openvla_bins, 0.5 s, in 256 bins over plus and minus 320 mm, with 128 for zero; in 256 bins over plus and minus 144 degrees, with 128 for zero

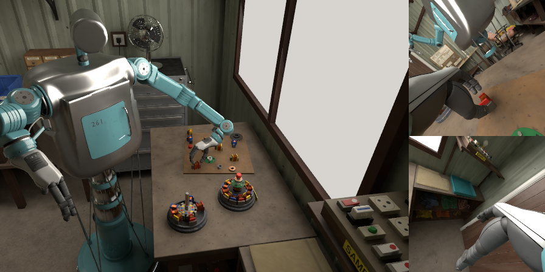R -356 158 710, -2 84 54, 79 35 -51, 96, tips 15 -12 123, 21 106 124, 4 106 125. L -36 124 1483, -29 88 37, 80 1 60, 39, tips 15 -20 124, 24 -73 125, 7 -74 126. Base. Camera 960, 2 -84 -54

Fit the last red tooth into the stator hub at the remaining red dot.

128 128 128 128 128 128 255 128 128 128 128 128 128 128 128 128 128 132 130 128 128 128 99 128 127 128 128 128 128 128 129 128 128 128 128
